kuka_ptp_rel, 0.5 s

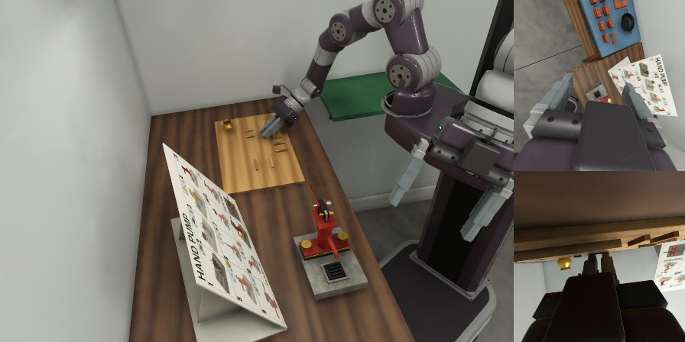R joints 89 26 83 48 -90 -52 -152, 245 -586 30, 79 -22 -57, 26 96 0, 12. L joints -6 9 -3 102 0 41 36, 517 140 403, 51 -5 -86, 42 -86 29, 94. Torso joints 694. Base. Camera 909 292 815, -43 -62 -66, -78 63 -8

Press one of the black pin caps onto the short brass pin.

R: PTP_REL {A1 -0.27, A2 -4.48, A3 0.19, A4 3.13, A5 -1.16, A6 0.29, A7 1.69}
R: GRIP(0.1)
L: PTP_REL {A1 -2.20, A2 -2.57, A3 2.60, A4 5.85, A5 0.50, A6 -9.12, A7 3.84}
